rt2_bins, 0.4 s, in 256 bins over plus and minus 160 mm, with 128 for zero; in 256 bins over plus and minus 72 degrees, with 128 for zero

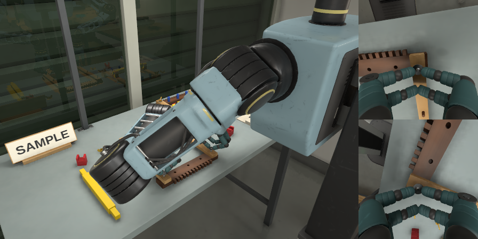R 359 -40 37, 0 0 -100, 92 38 0, 9, tips 19 -13 109, 19 13 109, -19 7 108, -19 -6 108. L 377 194 36, 0 0 -100, 14 99 0, 8, tips 19 12 109, 19 -13 109, -19 -7 108, -19 6 108. Base. Camera -182 592 641, 66 -56 -50, -65 -76 1

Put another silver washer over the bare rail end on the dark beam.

0 128 128 121 128 128 128 255 128 128 128 128 128 128 128 128 128 128 128 128 128 128 122 128 128 128 255 128 128 128 128 128 128 128 128 128 128 128 128 128 128 128
